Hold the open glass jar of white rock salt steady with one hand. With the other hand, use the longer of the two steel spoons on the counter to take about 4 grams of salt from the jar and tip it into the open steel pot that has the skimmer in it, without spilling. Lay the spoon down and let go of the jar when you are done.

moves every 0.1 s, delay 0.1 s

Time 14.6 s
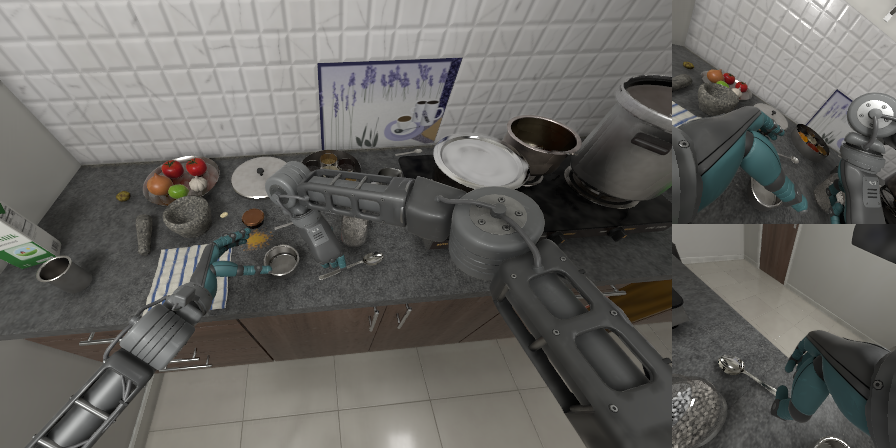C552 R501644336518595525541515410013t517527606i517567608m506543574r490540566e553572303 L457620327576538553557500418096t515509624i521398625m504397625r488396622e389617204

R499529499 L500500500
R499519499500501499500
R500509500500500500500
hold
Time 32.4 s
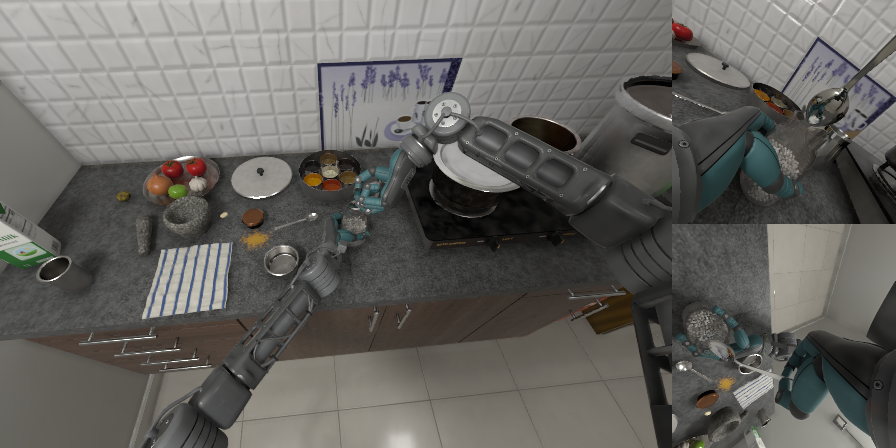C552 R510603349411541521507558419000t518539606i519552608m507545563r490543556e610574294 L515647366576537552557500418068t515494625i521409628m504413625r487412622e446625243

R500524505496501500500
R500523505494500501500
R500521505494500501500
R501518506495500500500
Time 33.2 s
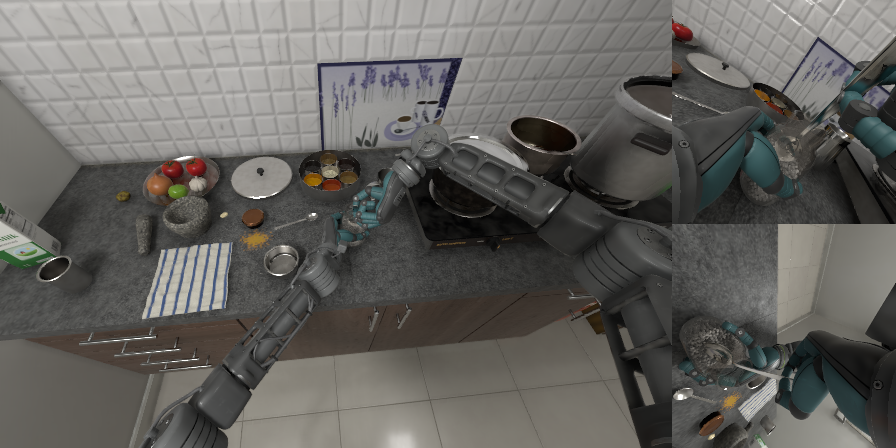C552 R510621353411543516506546412000t518539606i519552608m507545563r490543556e604582296 L515647366576538552557500418066t516493625i520412627m504413625r487412622e446625243

R502508499511497499500e508496497
R503504495512494500500 Lt502463494i500513500m500518498
R504502492513492500500
R504501490512492499500
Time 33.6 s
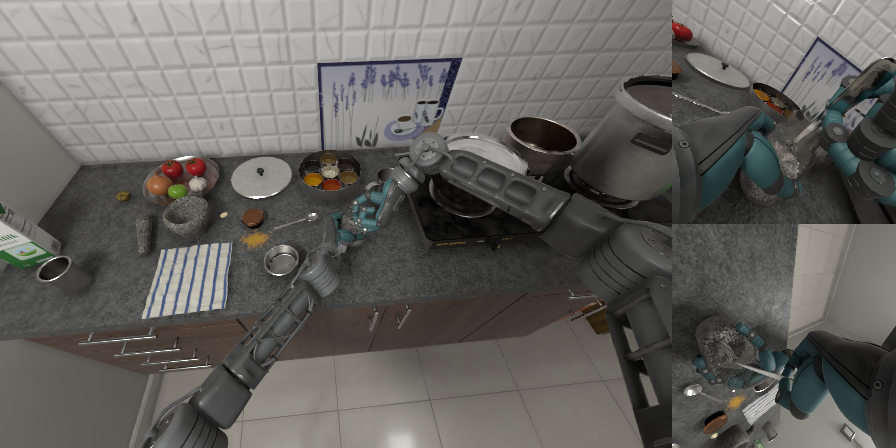C552 R511624352410541518510558419000t518539606i519552608m507545563r490543556e606581295 L515647366576538552557500418065t516493625i521413627m504413625r487412622e445625243

R504499490511491500500i502492495
R505498490509491500500t502513492i502490493
R506498491508491500500t503515491i503489492
R506498491508491501500t503517489i503487491
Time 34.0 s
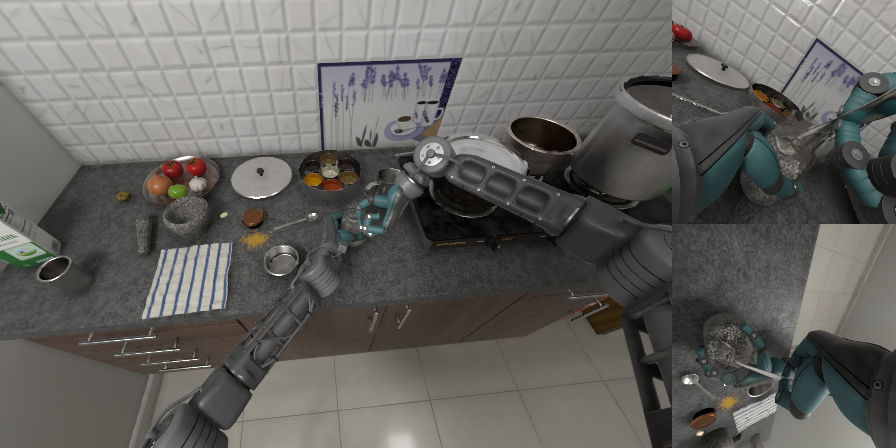C552 R513623349408538513520571432000t518539607i519551607m507545563r490543556e611580293 L515647366576537553557501418065t515493624i520414627m504413625r487412622e446625243

R506498492507492501500t503519488i503486490
R506497493506493501500t504520486i504484488 L499500500
R504495493505495501500t503519487i503485489
R503493494503497501500t502514491i502489492m500501499r500500499
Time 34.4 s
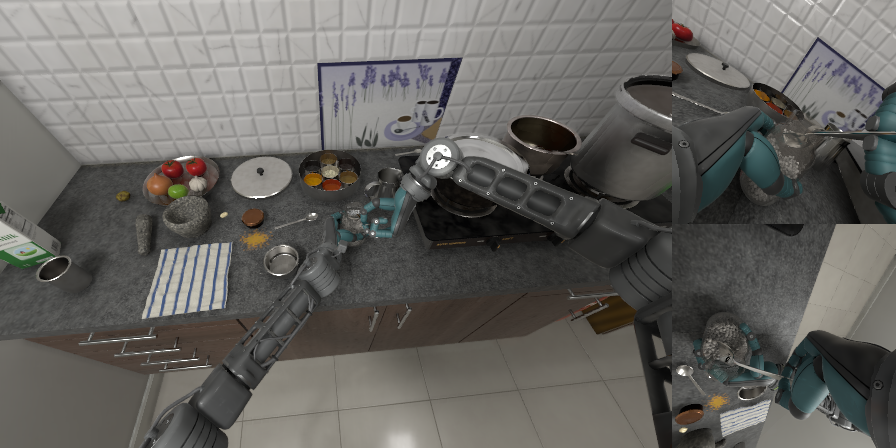C552 R515622345407536506527578443000t518539607i519551607m507545563r490543556e614579291 L515647366576538553557500418065t516493625i520414627m504413625r487412622e445625243

R502492495t502510495i502493496
R502491495
R501491496t501511494i500491494
R500491497t501513492i497488490r500500501
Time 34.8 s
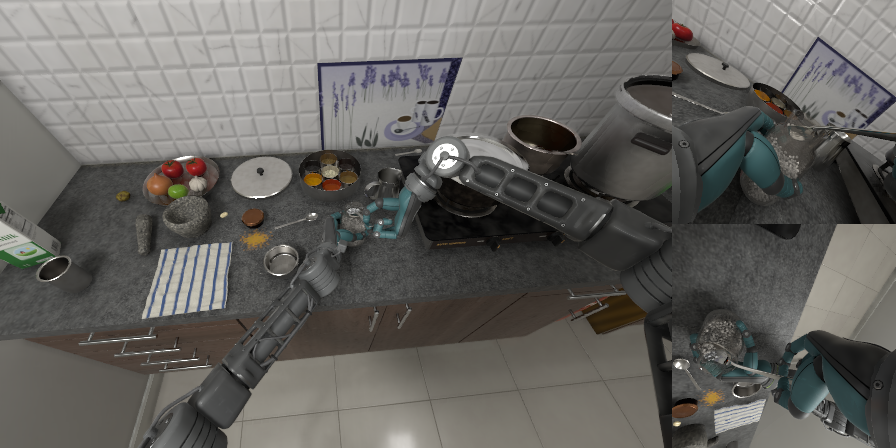C552 R516619342406535504527580446000t520539607i525552609m507546562r490543555e616578289 L514647366576538552557500418065t516493625i520413627m504413625r487412622e445625243

R499491497499501500500t502514491i498486489m500499501
R500492497i502487491
R501492497500500500500t503508495i502491495
R502491496501499500500t502510494i502490493
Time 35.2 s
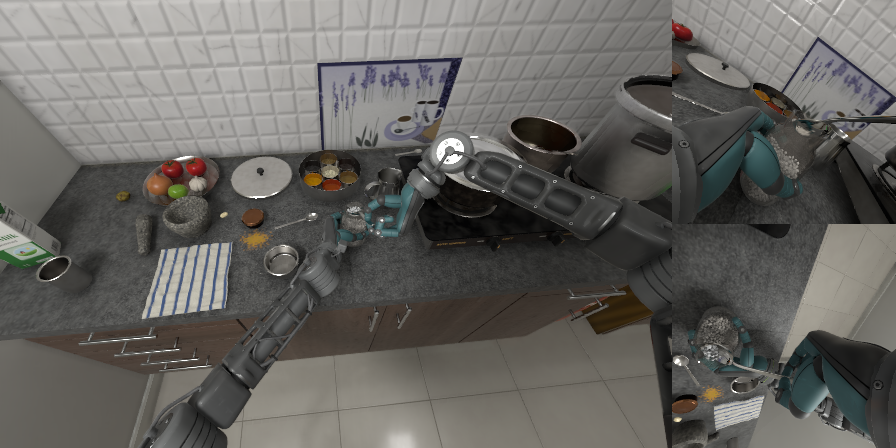C552 R516615341406535505527579445000t518540606i519553608m507545563r490543556e617577289 L515647366576538552557500418065t516493625i520414627m504413625r487412622e445625243

R503491495502498501500t503512493i503488492
R503491495504497501500t502509495i502492495r500500499
R503496493509498502500 L500500500
R503502491513499504500
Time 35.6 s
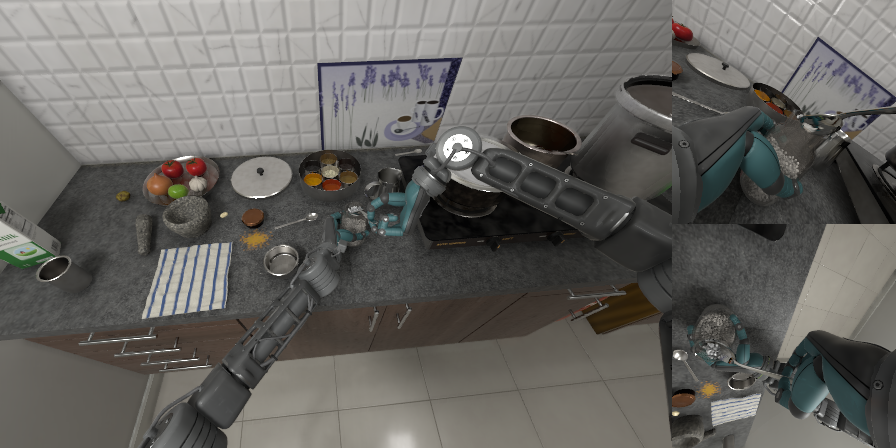C552 R517611339406534504528581449000t518540606i519552608m507545563r490543556e619576287 L514647366576538552557500418065t516493625i520413627m504413625r487412622e445625243

R503506490514500504500i501491494
R503508491515500504500
R502509493515500504500
R502510493515500504500
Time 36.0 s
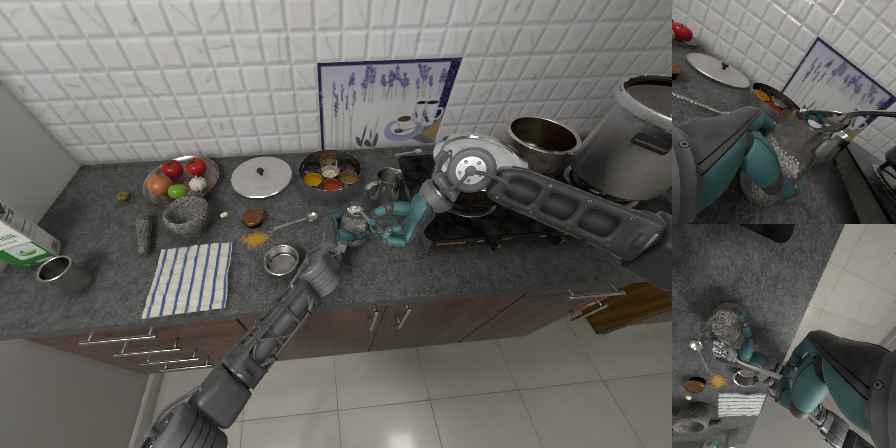C552 R518612336405529509524590464000t518540606i519552608m507545563r490543555e627576281 L515647366576538552557500418065t516493625i520413627m504413625r487412622e445625243

R502510493515500504500
R502511494515500504500
R501512496515500504500
R500513498515500504500
